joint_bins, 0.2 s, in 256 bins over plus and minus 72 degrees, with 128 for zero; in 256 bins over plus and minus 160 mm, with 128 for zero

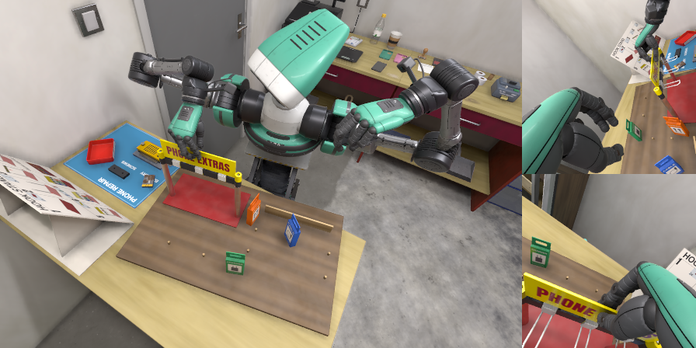R joints 149 67 -92 127 98 -90 71, 409 -174 275, 4 15 -99, 99 -11 2, 1, tips 15 36 125, 23 51 126, 6 53 125, -10 43 56, -22 42 51. L joints 133 65 -63 98 129 -89 -6, 385 198 422, 13 -23 -96, -47 84 -26, 24, tips 15 -27 125, 24 -66 126, 6 -66 125, -10 -40 66, -21 -39 60. Torso joints 186. Base. Camera 869 113 808, -64 -14 -75, -30 95 8

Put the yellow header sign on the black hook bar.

128 128 128 128 128 128 128 8 128 127 128 128 129 129 128 129 128 128 128 128 128 128 128 128 128 128 128 128 128 128 64 128 128 128 128 128 128 128 128 128 128 128 128 128 128 128 128 128 128 128
